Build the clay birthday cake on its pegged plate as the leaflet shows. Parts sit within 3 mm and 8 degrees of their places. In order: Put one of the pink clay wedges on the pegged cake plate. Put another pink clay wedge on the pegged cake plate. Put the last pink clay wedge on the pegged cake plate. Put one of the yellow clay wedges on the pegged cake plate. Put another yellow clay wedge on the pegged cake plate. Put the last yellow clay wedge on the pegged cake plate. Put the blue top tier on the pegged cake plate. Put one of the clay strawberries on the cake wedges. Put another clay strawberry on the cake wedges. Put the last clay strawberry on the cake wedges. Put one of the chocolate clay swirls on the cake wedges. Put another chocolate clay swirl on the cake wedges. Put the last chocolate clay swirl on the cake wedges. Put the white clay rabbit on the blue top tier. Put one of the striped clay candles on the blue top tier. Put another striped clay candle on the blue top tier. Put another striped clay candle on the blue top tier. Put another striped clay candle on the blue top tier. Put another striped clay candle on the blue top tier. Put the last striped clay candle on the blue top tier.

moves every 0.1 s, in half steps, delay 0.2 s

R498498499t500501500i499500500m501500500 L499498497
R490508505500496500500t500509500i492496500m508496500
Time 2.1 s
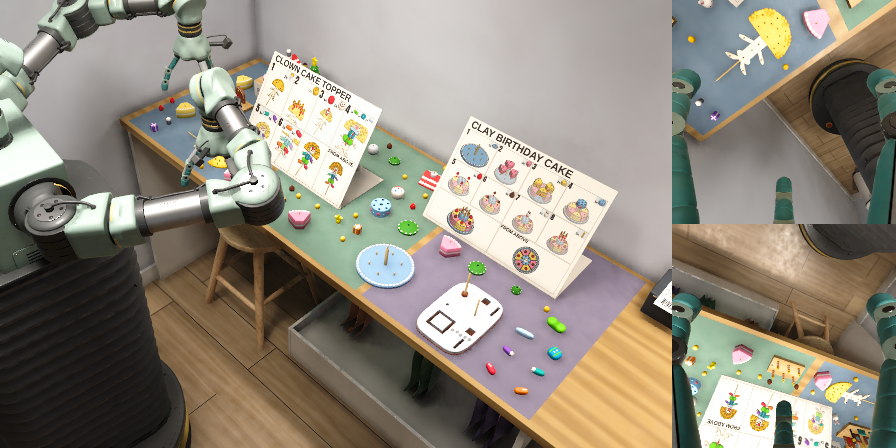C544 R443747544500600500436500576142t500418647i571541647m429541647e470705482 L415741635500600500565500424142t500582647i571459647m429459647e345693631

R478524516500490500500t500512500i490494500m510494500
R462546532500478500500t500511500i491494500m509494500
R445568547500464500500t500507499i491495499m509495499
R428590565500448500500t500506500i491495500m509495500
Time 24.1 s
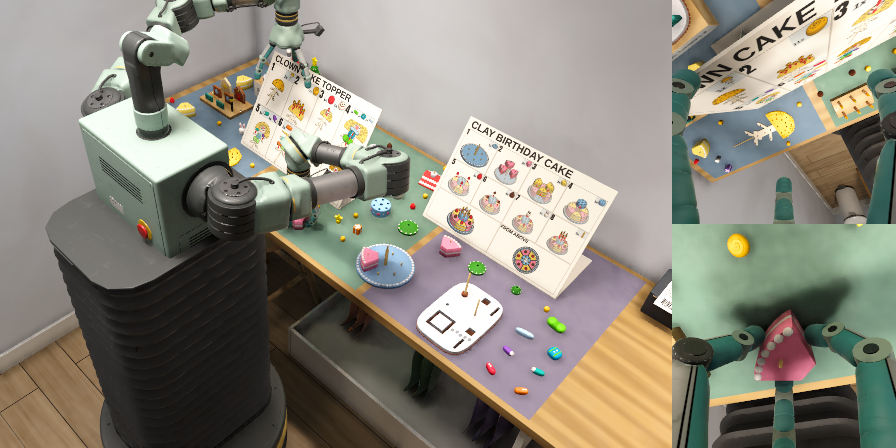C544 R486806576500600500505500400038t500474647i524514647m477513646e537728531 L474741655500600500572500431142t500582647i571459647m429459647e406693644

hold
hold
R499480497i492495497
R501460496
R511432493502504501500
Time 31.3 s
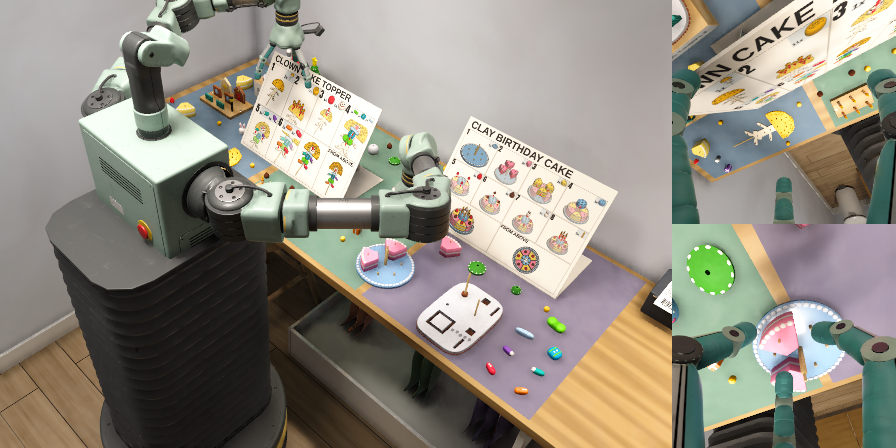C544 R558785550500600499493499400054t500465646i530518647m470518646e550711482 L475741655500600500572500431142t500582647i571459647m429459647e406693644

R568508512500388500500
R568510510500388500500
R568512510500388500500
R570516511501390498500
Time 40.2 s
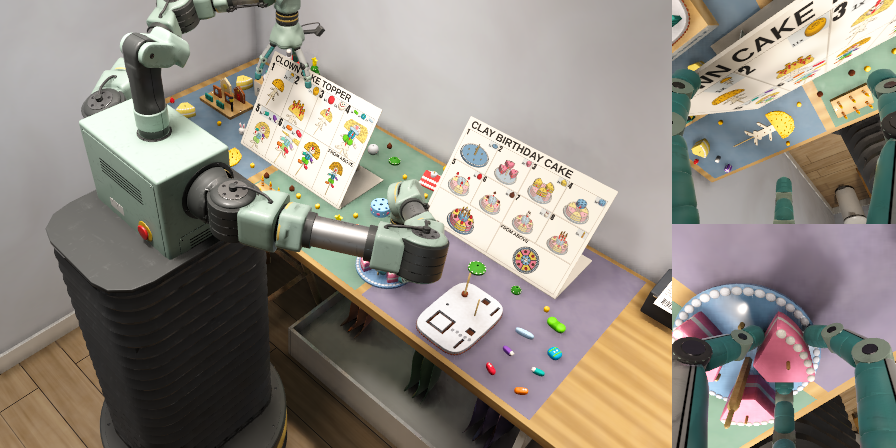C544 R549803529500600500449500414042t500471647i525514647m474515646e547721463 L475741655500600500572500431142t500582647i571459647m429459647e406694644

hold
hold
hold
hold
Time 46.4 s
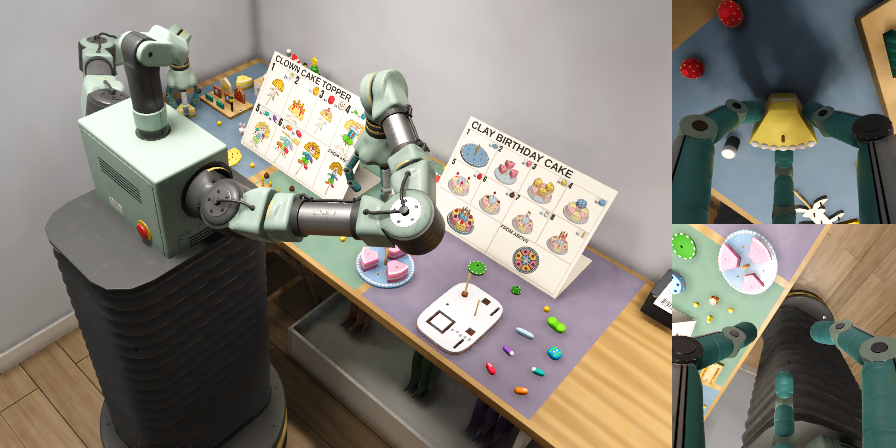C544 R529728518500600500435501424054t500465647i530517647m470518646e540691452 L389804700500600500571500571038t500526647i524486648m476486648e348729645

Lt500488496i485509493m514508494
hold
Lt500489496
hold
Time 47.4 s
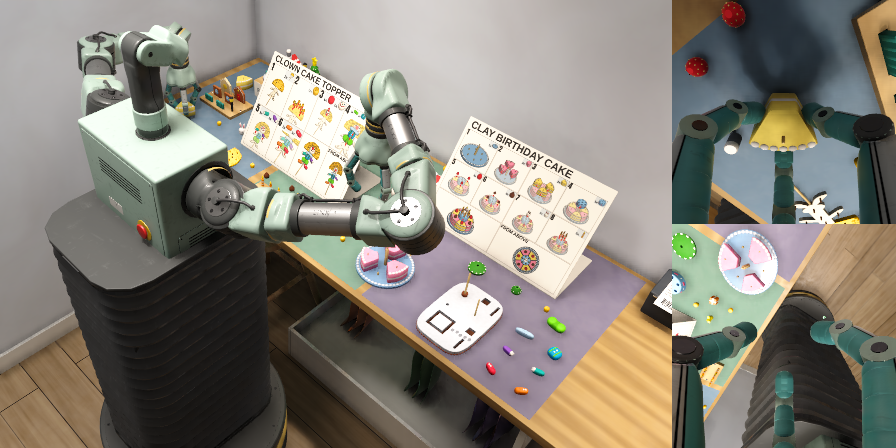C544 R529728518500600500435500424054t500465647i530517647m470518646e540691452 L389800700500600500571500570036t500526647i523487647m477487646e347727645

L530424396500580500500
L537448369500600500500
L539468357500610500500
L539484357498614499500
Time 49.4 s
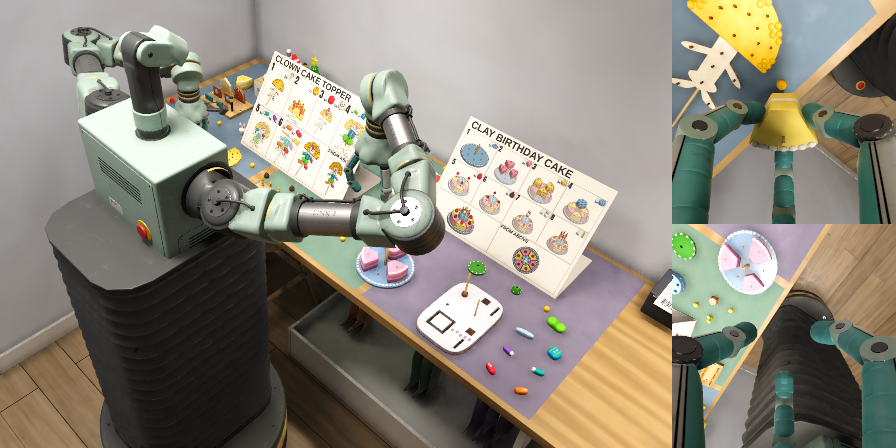C544 R529728518500600500435501424054t500465647i530517647m470518646e540691452 L410787632500600500550500413036t500526647i523487647m477487646e341722642

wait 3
L498498499
hold
hold
B500501498
B499502492
B497505482
R496498499 B495508471
Lm513509494 B494512461
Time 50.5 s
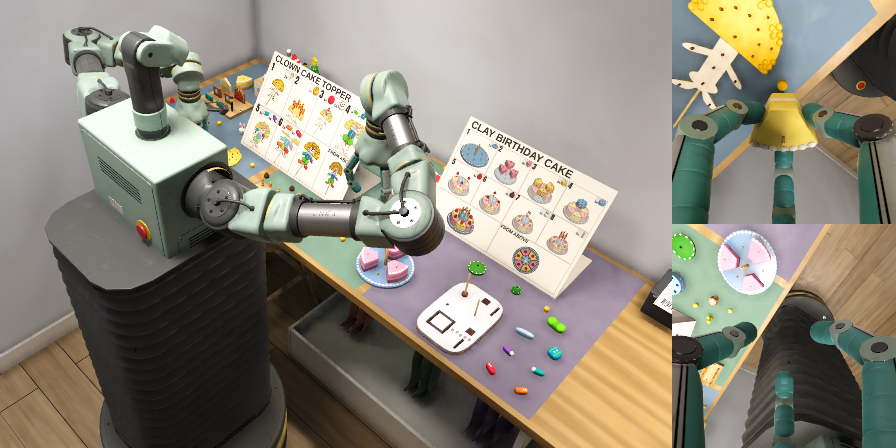C544 R529728517500600500434500425054t500465647i530517647m470518646e537691449 L411788633500600500548500413036t500526647i523487647m477487646e342722644

B493515452
B491517444
B490519436
B489521429
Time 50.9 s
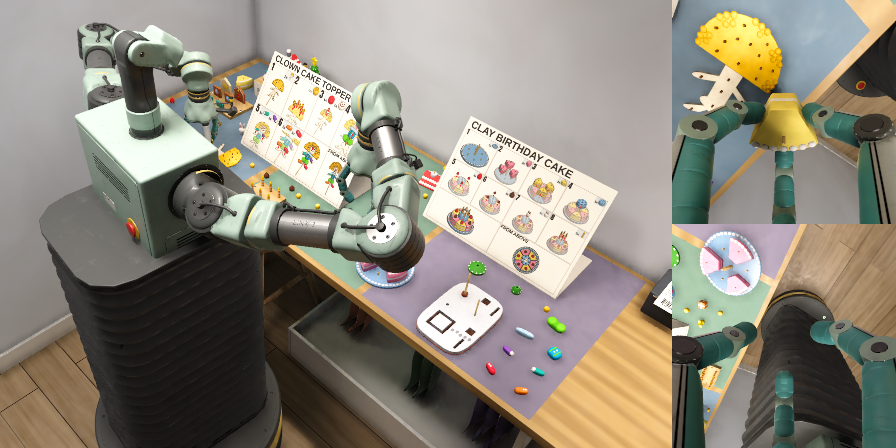C544 R523728505500600501426501433054t500465647i530517647m470518646e522691436 L419787634500600500538500408036t500526647i523487647m477487646e353722654

B489523423
B488525418
B488526415
B488527412
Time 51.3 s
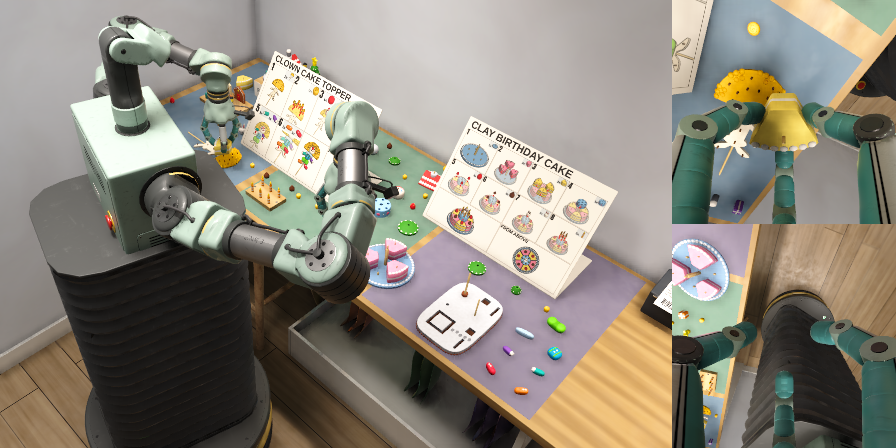C544 R509728486500600500414501449054t500465647i530517647m470518646e494691418 L433787633500600500519500402036t500526647i523487647m477487646e374722666

B488527411
B487527411
B487526413
B488526415
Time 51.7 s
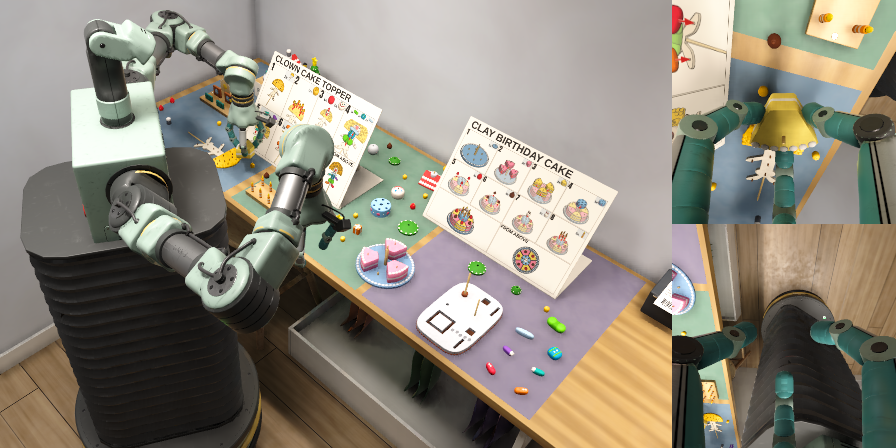C544 R489728468501600500404501472054t500465647i530517647m470518646e457691406 L450787629500600500495500400036t500526647i523487647m477487646e401722675

B489525419
B489523423
B490521429
B491519436
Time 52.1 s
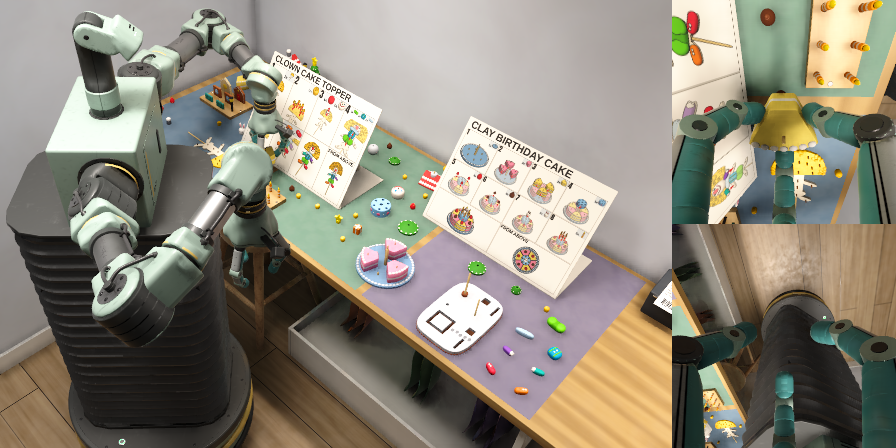C544 R465728456501600500400501495054t500465647i530517647m470518646e421691402 L465787621500600500472500404036t500526647i523487647m477487646e427722677

Lm514507494 B492517445
B492514453
B494511462
B495508472
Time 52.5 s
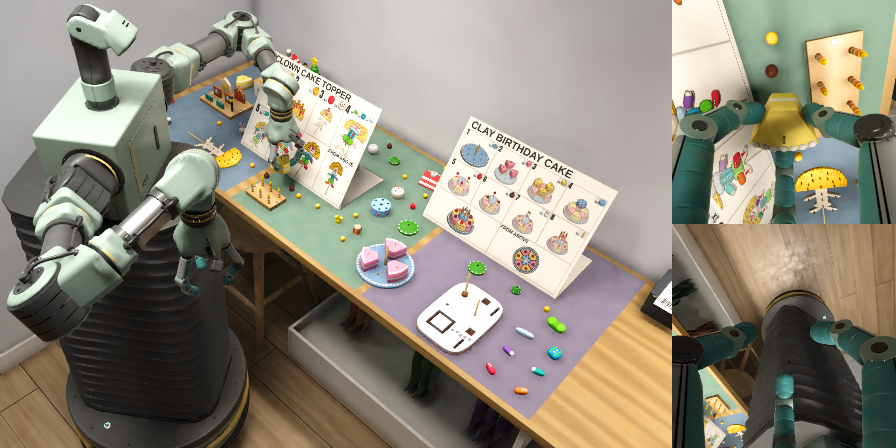C544 R447728450501600500401501512054t500465647i530517647m470518646e396691405 L475788613500600500456500410036t500526647i523487647m477487646e446722675

B497505482
hold
hold
hold
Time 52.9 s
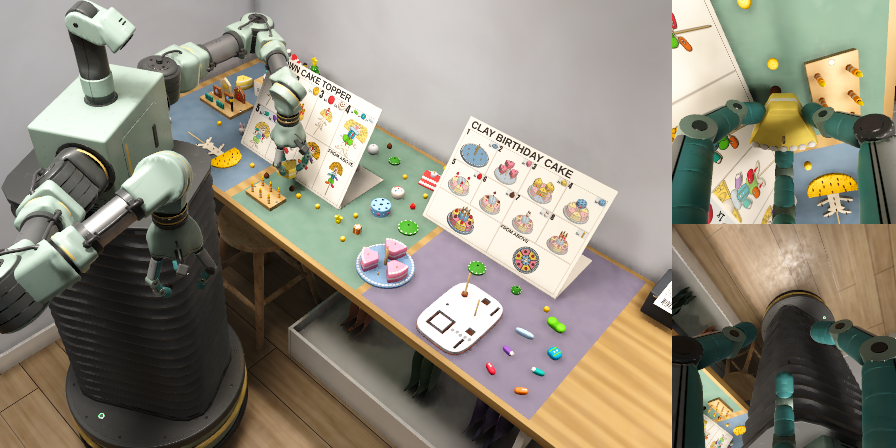C544 R438728449501600500402501519054t500465647i530517647m470518646e386691407 L478788609500600500450500414036t500526647i523487647m477487646e452722674

hold
hold
hold
L514496484
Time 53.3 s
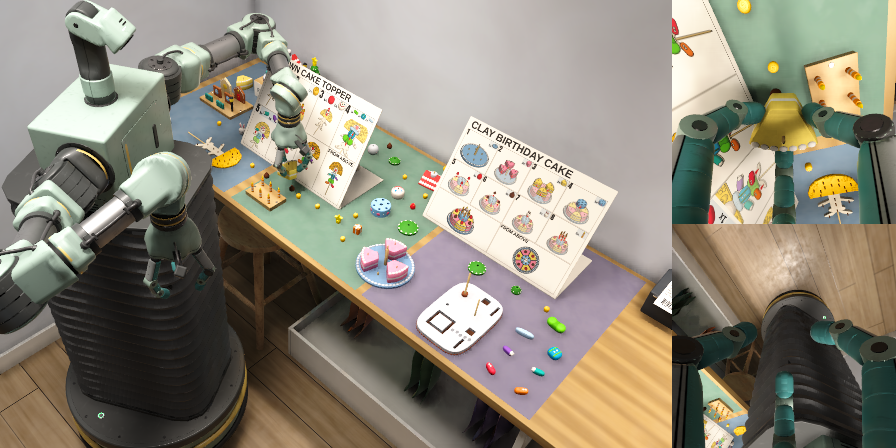C544 R439728449500600500402500519054t500465647i530517647m470518646e386691406 L478788609500600500450500414036t500526647i523487647m477487646e452722674

L533494464
L559492437
L578490416
L600488394
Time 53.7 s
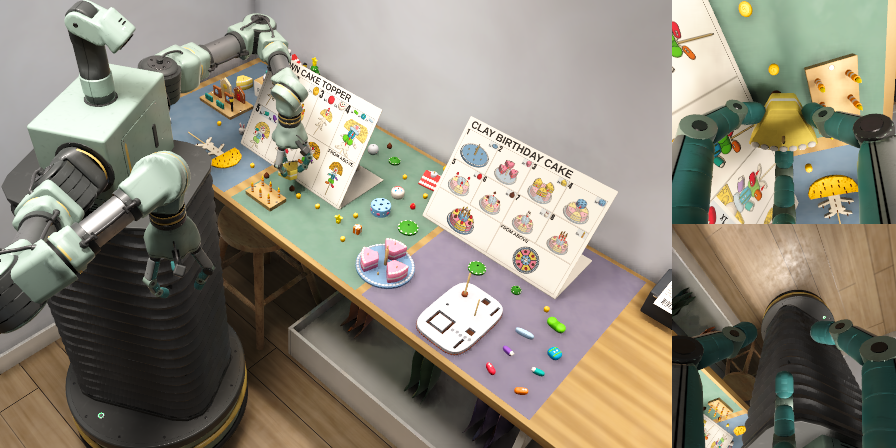C544 R438728449501600500402501519054t500465647i530517647m470518646e386691407 L481787607500600500450500414036t500526647i523487647m477487646e457723671

L614486378
L626484367
L630484362
L632484360
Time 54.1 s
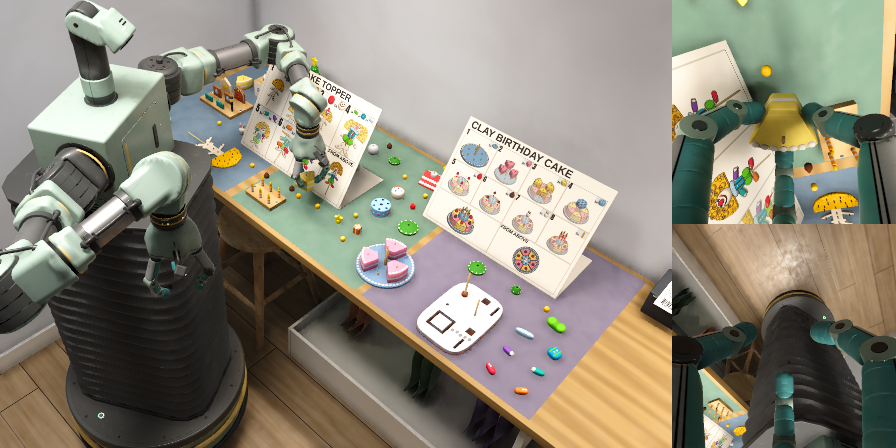C544 R439728449500600500402500519054t500465647i530517647m470518646e386691407 L496786592499600500450500414036t500526647i523487647m477487646e473723654

L630484362
L624484368
L617486376
L603486391
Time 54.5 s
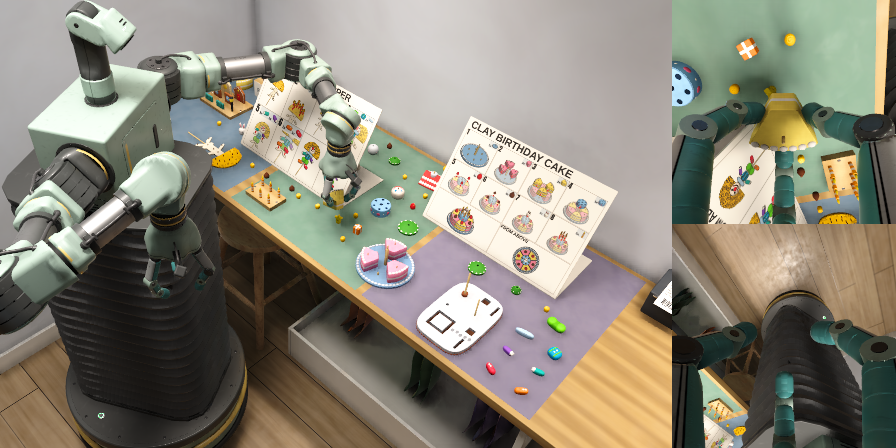C544 R439728449501600500402501519054t500465647i530517647m470518646e386691406 L515784571499600500450500414036t500526647i523487647m477487646e486722631

L589490407
L571490426
L556492445499500496500
L535492465
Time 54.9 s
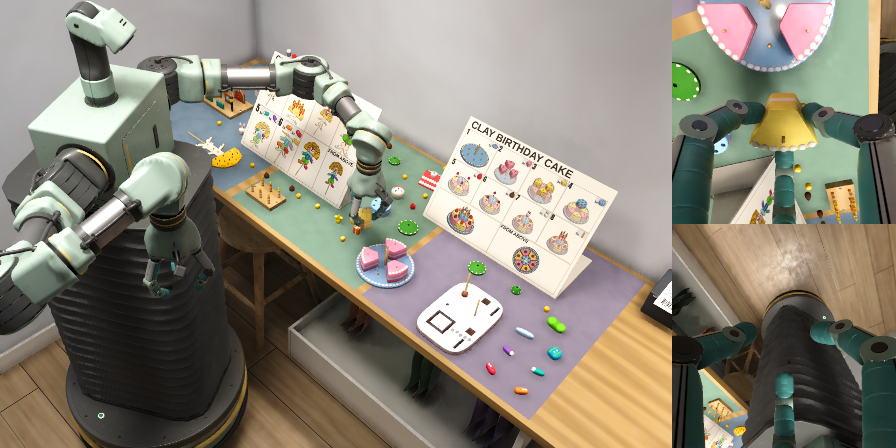C544 R439728448501600500402501519054t500465647i530517647m470518646e386691406 L531783554499600500450500414036t500526647i523487647m477487646e491720610

hold
L506496494
hold
L499498502
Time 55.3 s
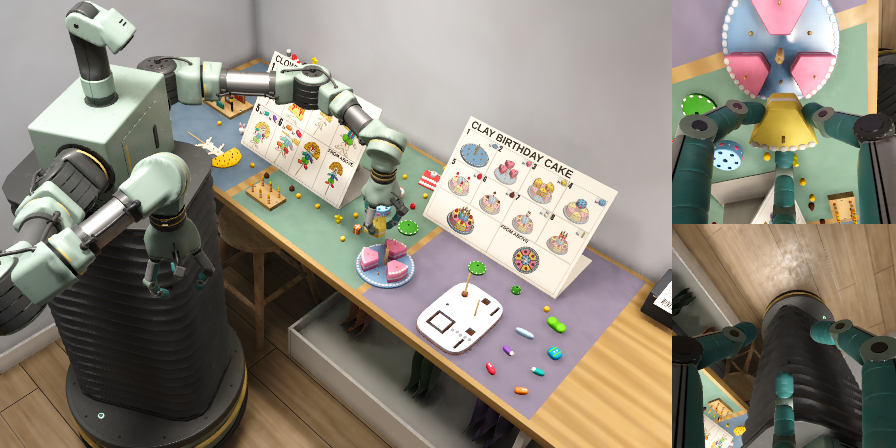C544 R438728448501600500402501519054t500465647i530517647m470518646e386691406 L537782548500600500450500414036t500526647i523487647m477487646e492719603

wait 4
L496498505
hold
hold
hold
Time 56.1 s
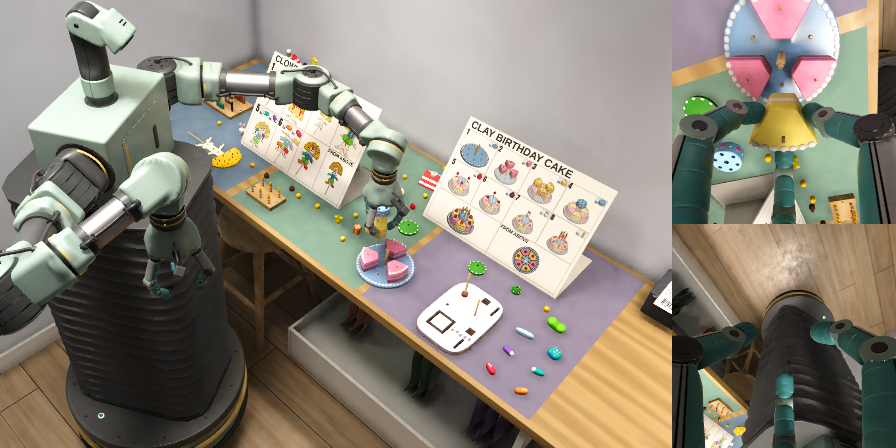C544 R438728449501600500402501519054t500465647i530517647m470518646e386691406 L537782548501600500450500414036t500526647i523487647m477487646e492719603

hold
L501510503
L504524501
L504540501500502500500
L504548501500504500500t500488495i486510493m514506495
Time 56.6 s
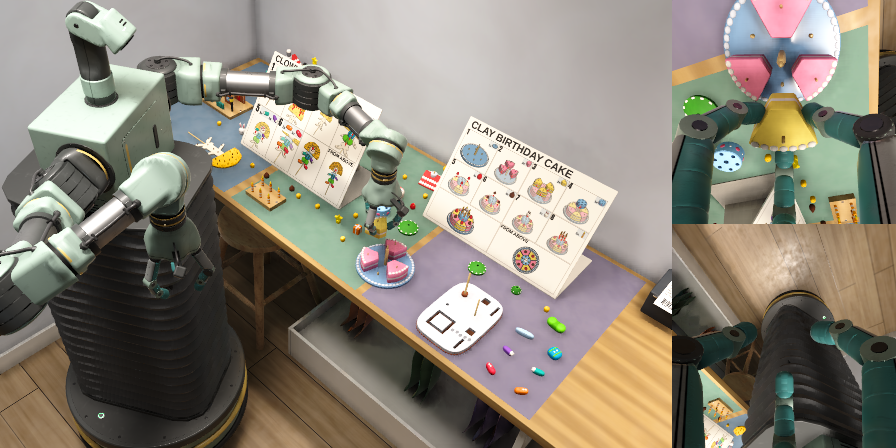C544 R438728449501600500402501519054t500465647i530517647m470518646e386691406 L537783548500600500450500414036t500526647i523487647m477487646e492720603

L502550501
L499548502
L497542501
L497536501
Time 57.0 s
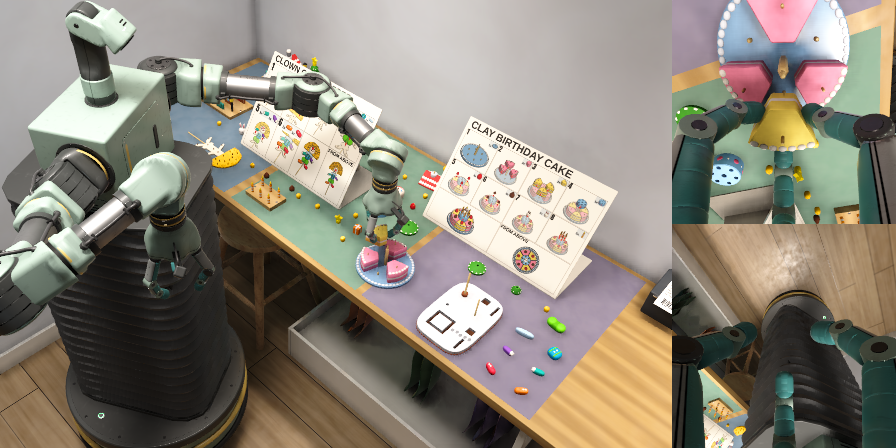C544 R438728449501600500402501519054t500465647i530517647m470518646e386691406 L538791548500600500448500414036t500525646i524487647m478486646e492725601

L497528501
L497520501
L497512503
Lt500489496i485509493m513508495
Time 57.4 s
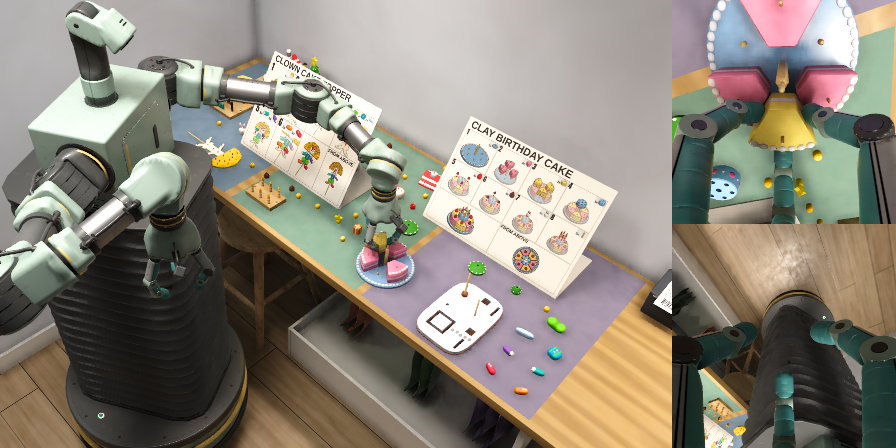C544 R438728449501600500402501519054t500465647i530517647m470518646e386691406 L538796548500600500448500414036t500525646i524487647m478486646e491728601

hold
hold
Lt500494498i492505497m507504498
Lt500499500i500500501m501500500
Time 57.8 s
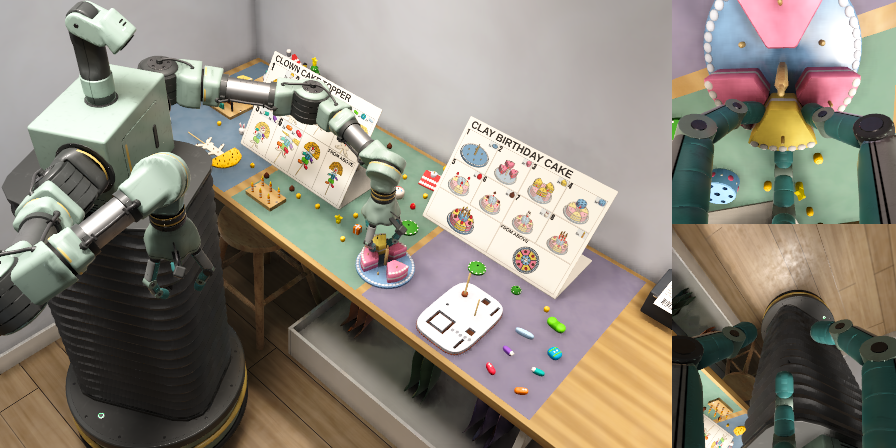C544 R438728449501600500402501519054t500465647i530517647m470518646e386691406 L538797548501600500448500414036t500525646i523487646m477487647e491728601

Lt500501500i501499500m499499500
Lt500503500i502499500m498499500
Lt500504500i503498500m497498500
L499500502i503498500m498498499
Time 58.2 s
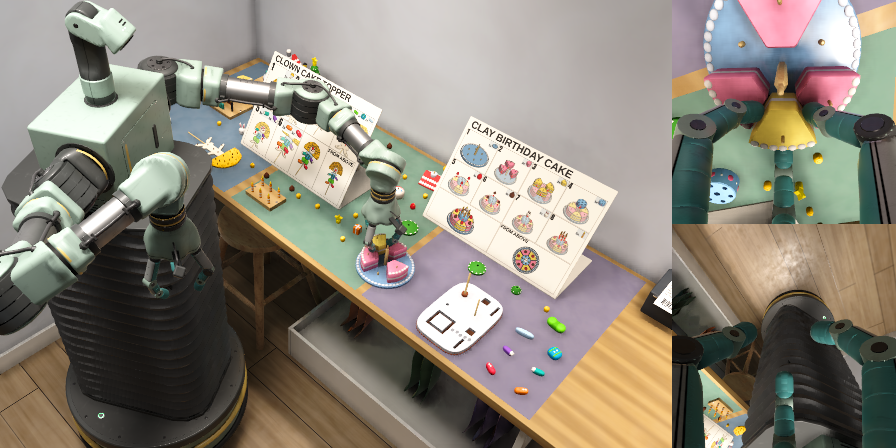C544 R438728449501600500402501519054t500465647i530517647m470518646e386691406 L538797548501600500448500414040t500527647i525486647m475485647e491728601

Lt500503500i504498500
Lt500503500
Lt500503500i503498500
hold
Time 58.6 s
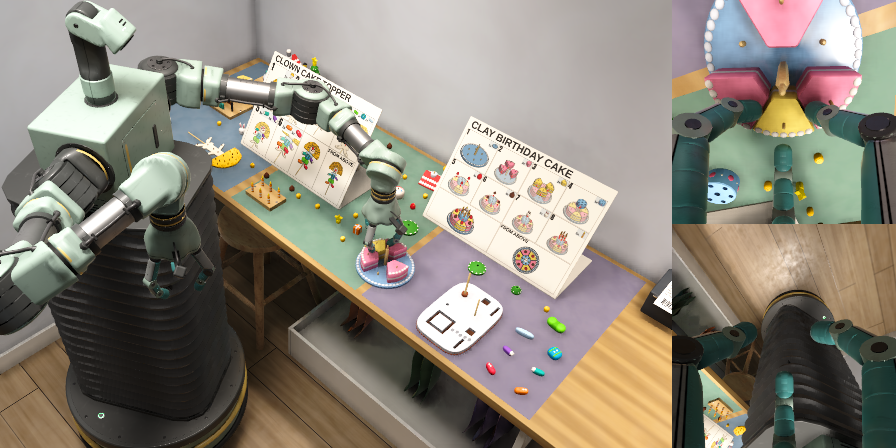C544 R438728449501600500402501519054t500465647i530517647m470518646e386691406 L538797548500600500448500414045t500530646i527485646m474484646e491728601

Li502499501
Li502499501
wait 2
L497484503t500500501
L497466501
L494438498t500499500i501500501
L487420489i499501500m499500500e503462497
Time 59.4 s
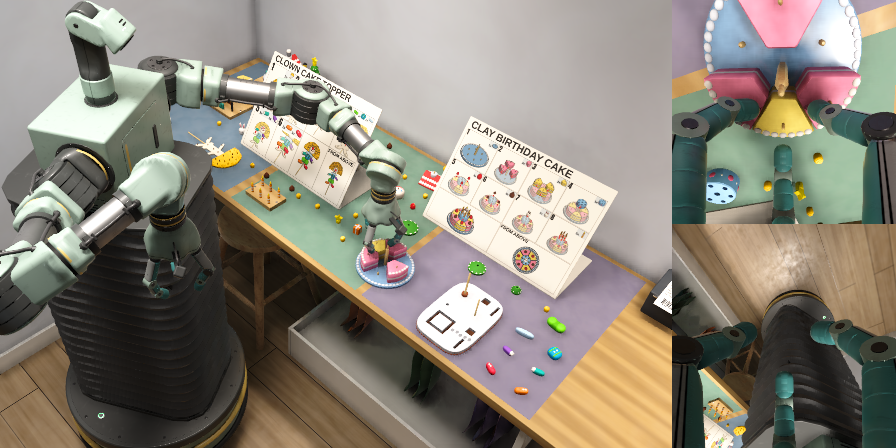C544 R438728449501600500402501519054t500465647i530517647m470518646e386691406 L538796548500600500448500414048t500532647i529483647m473484646e491727601

L469428473i498501500
L452450455t500501500m499501500
L445474448t500501500
L449490451
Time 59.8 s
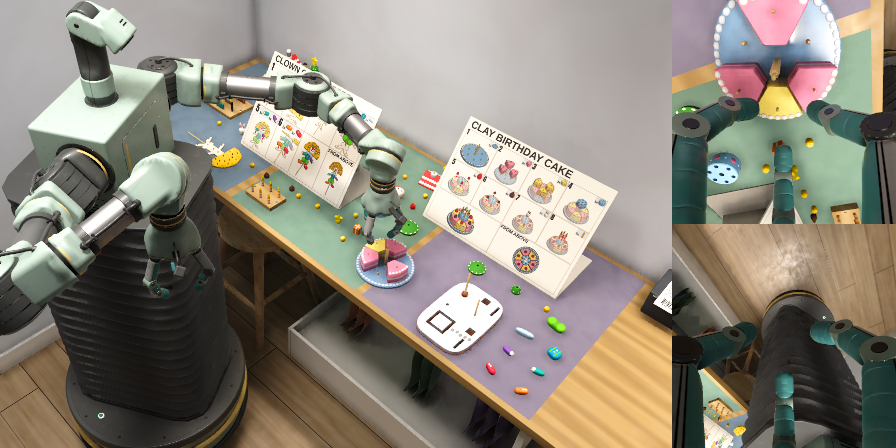C544 R438728449501600500402501519054t500465647i530517647m470518646e386691406 L535786545501600500448501414047t500531646i528484647m473484646e492722601

L464496467
hold
hold
hold
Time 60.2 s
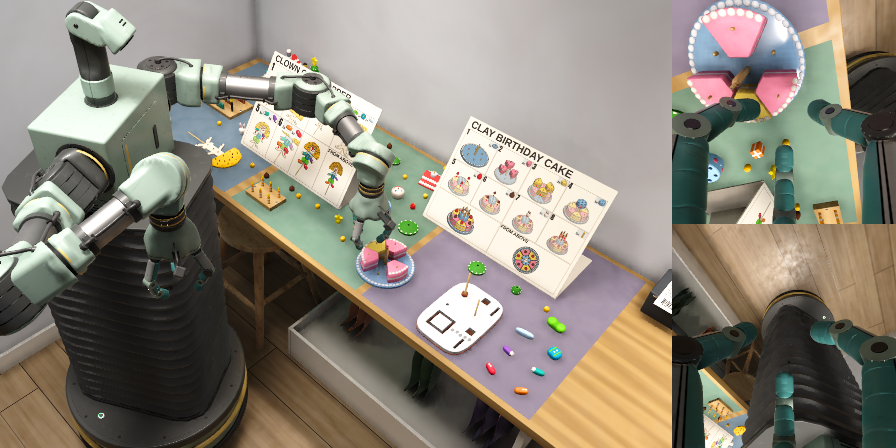C544 R438728448501600500402501519054t500465647i530517647m470518646e386691406 L529785539501600500448501414047t500532646i528484647m472484646e492722599

hold
B500500501
B500500509
B499500524
B498501543
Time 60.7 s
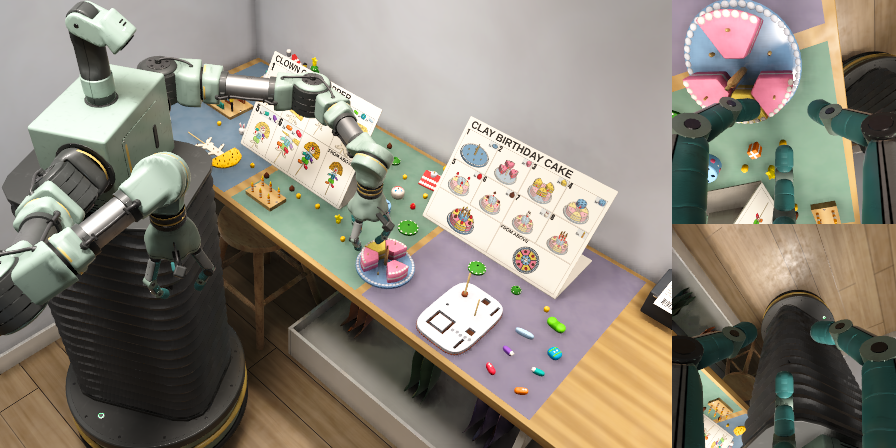C544 R439728449501600500402501519054t500465647i530517647m470518646e387691407 L529785539500600500448500414047t500532646i528484647m472484646e491722599

B497501558
B496501568
B496501572
B496502570
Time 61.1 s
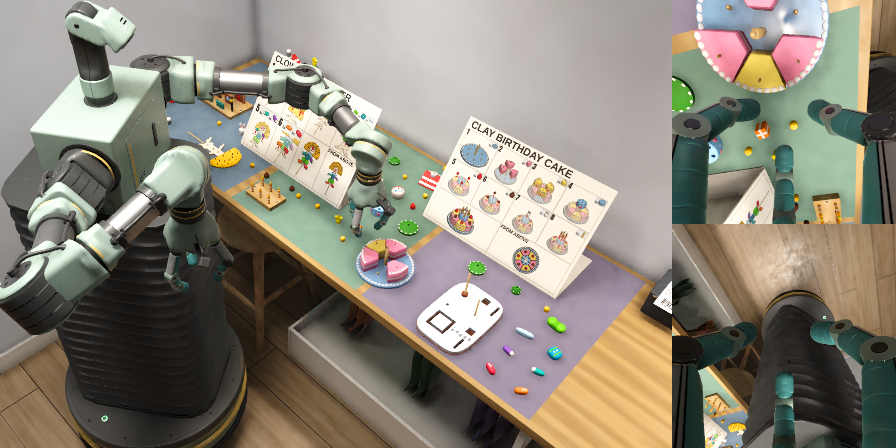C544 R450728457501600500400501506054t500465647i530517647m470518646e407691410 L528785558500600500459501409047t500532646i528484647m472484646e482722616

B497501562
B497501549
B498500533
hold
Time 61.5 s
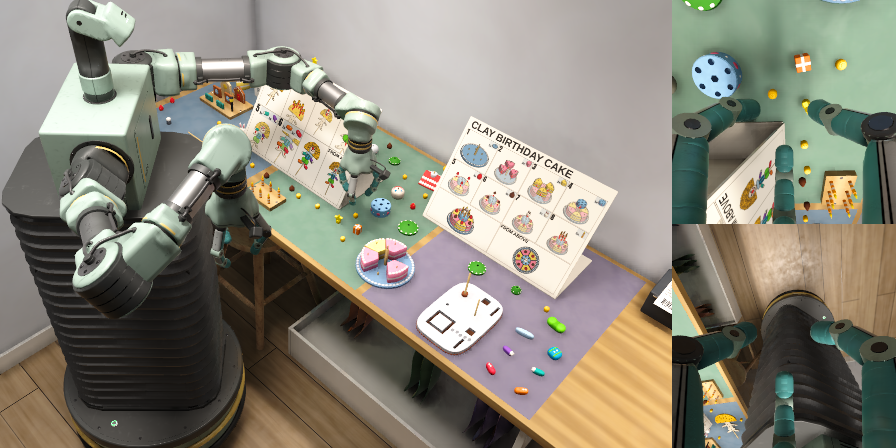C544 R464728473500600500401500488054t500465647i530517647m470518646e429691418 L522785586500600500477500403047t500532646i528484647m472484646e467722634

hold
hold
hold
L497498503
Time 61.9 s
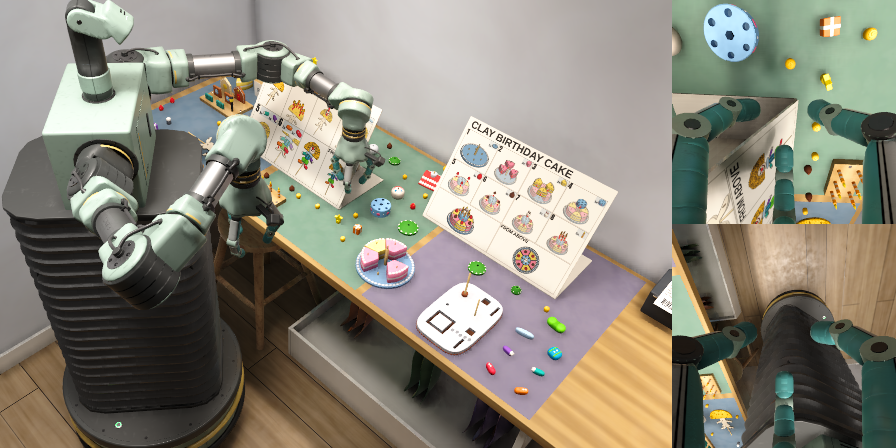C544 R466728477500600500401500484054t500465647i530517647m470518646e432691419 L520785592500600500481500402047t500532646i528484647m472484646e465722636

hold
hold
hold
L497494501
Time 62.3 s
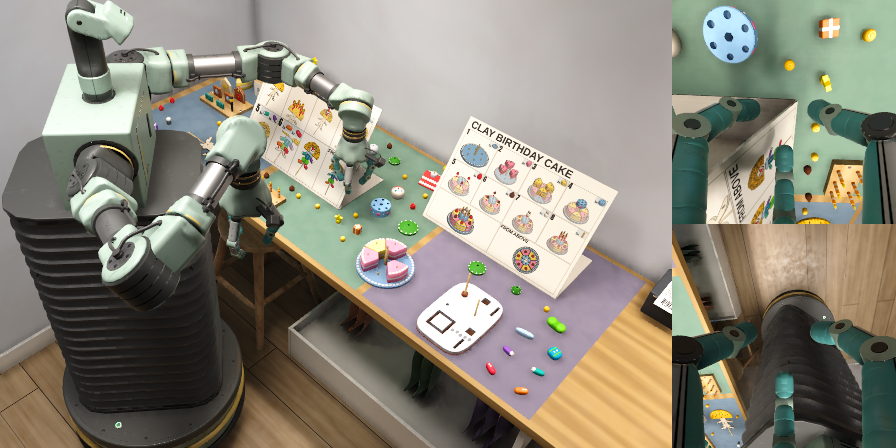C544 R467728477501600500401501484054t500465647i530517647m470518646e432691419 L520785592500600500481500402047t500532646i528484647m472484646e465722636

L500476506
L504452514
L506418525
L510390533
L513360542
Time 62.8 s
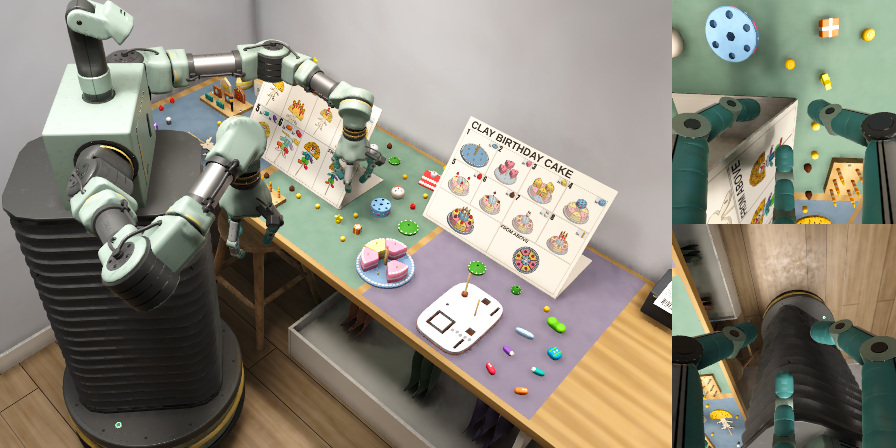C544 R467728476500600500401500484054t500465647i530517647m470518646e432691419 L521782593500600500481501402047t500532646i528484647m472484646e465719636

L515340551
L513326557
L510320564
L505320575
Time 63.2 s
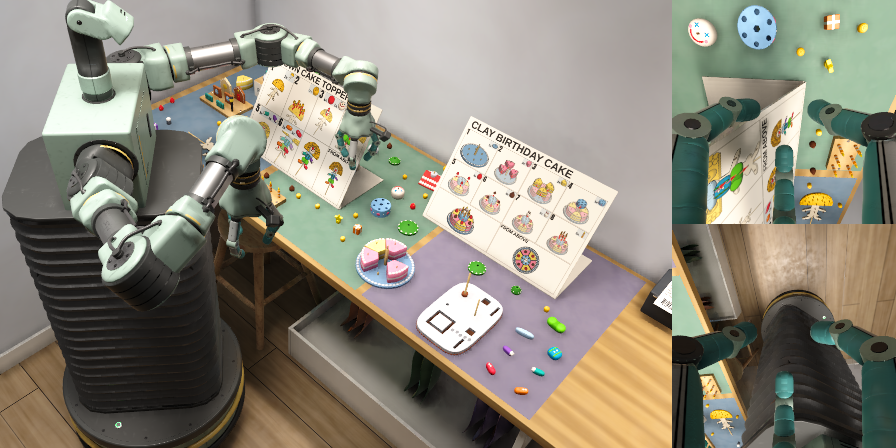C544 R466728477500600500401501484054t500465647i530517647m470518646e432691419 L523762599500600500481500402047t500532646i528484647m472484646e464704637

L497324587500496500500
L483336604500480500500
L471350619500458500500
L456374635500434500500e453436539
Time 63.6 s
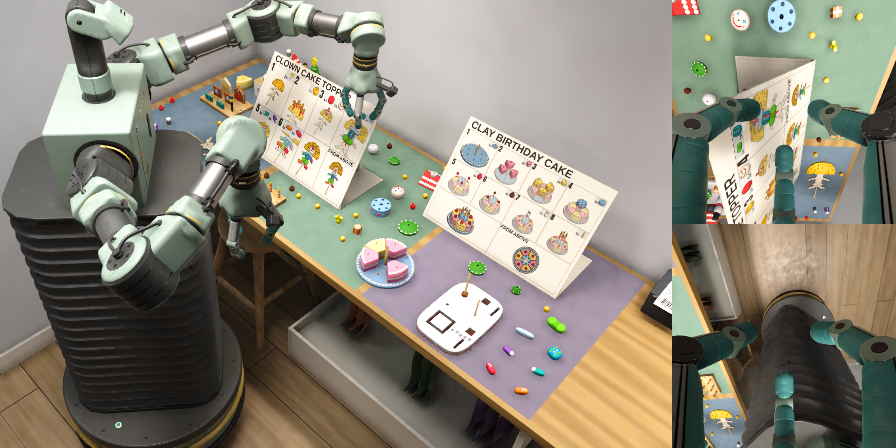C544 R466728476500600500401501484054t500465647i530517647m470518646e432691419 L525736610500600500481500402047t500532646i528484647m472484646e459687637

L441396647500414500500e446452560
L430422656500400500500
L423444658500392500500
L418464654500388500500
